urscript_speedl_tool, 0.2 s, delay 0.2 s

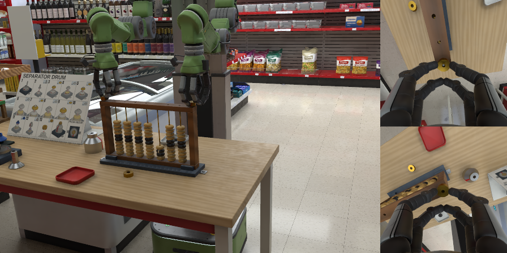R -308 321 1422, 0 100 0, -67 0 74, 20, tips 19 -18 146, 18 17 146, -18 6 142, -18 -6 142. L 4 323 1262, 0 100 0, 59 0 81, 20, tips 19 18 146, 18 -18 147, -18 -5 143, -18 6 143. Base. Camera 1372, -1 31 95, 100 5 0

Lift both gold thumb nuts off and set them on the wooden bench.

speedl(in_tool([0.004, 0.023, -0.006, 0.00, 0.00, -1.16]), a=5) # right
rq_move(245) # right
set_thumb([0.000, 0.000, 0.000]) # right
set_index([0.000, 0.000, 0.000]) # right
set_middle([0.000, 0.000, 0.000]) # right
set_ring([0.000, 0.000, 0.000]) # right
speedl(in_tool([-0.003, 0.022, -0.009, -0.02, 0.03, -1.12]), a=5) # left
rq_move(245) # left
set_thumb([0.000, 0.000, 0.000]) # left
set_index([0.000, 0.000, 0.000]) # left
set_middle([0.000, 0.000, 0.000]) # left
set_ring([0.000, 0.000, 0.000]) # left
set_base([0.000, 0.000, 0.00])
